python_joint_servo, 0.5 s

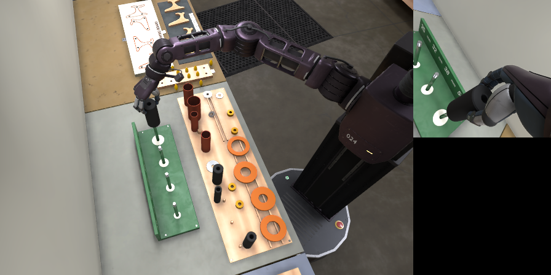R joints 115 76 -117 56 111 -56 -25, 499 -566 238, 0 0 -100, 100 0 0, 41, tips 13 12 104, 20 66 105, 5 66 105, -8 35 47, -18 35 43. Torso joints 697. Base. Camera 761 17 1028, -35 -39 -85, -75 66 1
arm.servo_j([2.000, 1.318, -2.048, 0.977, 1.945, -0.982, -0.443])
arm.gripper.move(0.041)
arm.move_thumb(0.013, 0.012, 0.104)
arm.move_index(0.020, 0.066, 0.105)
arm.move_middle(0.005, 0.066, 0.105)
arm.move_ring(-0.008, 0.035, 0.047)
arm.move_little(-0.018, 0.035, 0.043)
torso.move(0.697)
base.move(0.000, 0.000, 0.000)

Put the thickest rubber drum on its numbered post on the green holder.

arm.servo_j([1.974, 1.327, -2.048, 0.998, 1.942, -0.951, -0.438])
arm.gripper.move(0.027)
arm.move_thumb(0.014, 0.030, 0.101)
arm.move_index(0.019, 0.057, 0.104)
arm.move_middle(0.005, 0.056, 0.103)
arm.move_little(-0.018, 0.035, 0.042)
